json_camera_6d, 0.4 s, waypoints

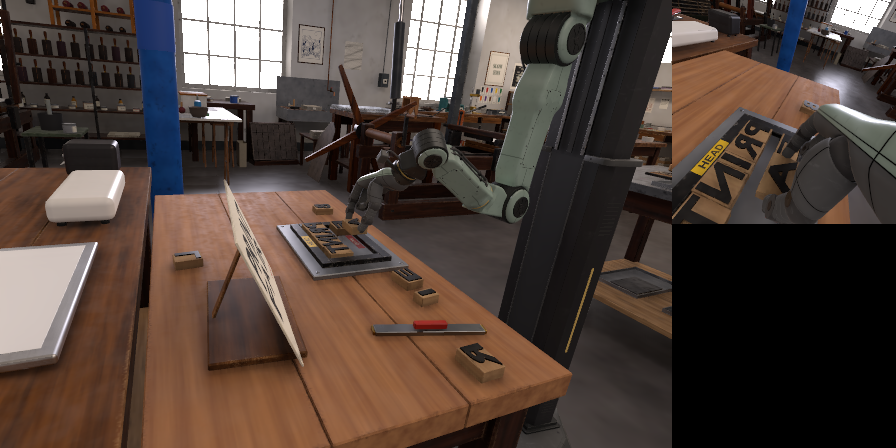R 52 -10 1011, -41 89 20, -38 -36 85, 36, tips 19 19 148, 20 95 150, 8 53 76, -13 51 67. Base. Camera 403, 8 -94 -34
{"arm": {"position": [0.052, -0.010, 1.011], "rotation": [-0.832, -0.271, -0.483, -0.378, -0.360, 0.853], "gripper": 0.036, "thumb": [0.019, 0.019, 0.148], "index": [0.020, 0.095, 0.150], "middle": [0.008, 0.053, 0.076], "ring": [-0.013, 0.051, 0.067]}, "base": [0.000, 0.000, 0.000]}

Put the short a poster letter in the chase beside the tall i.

{"arm": {"position": [0.050, 0.017, 1.018], "rotation": [-0.835, -0.269, -0.480, -0.379, -0.351, 0.856], "gripper": 0.020, "thumb": [0.021, 0.039, 0.145], "index": [0.022, 0.076, 0.147], "middle": [0.008, 0.054, 0.076], "ring": [-0.013, 0.051, 0.067]}, "base": [0.000, 0.000, 0.000]}
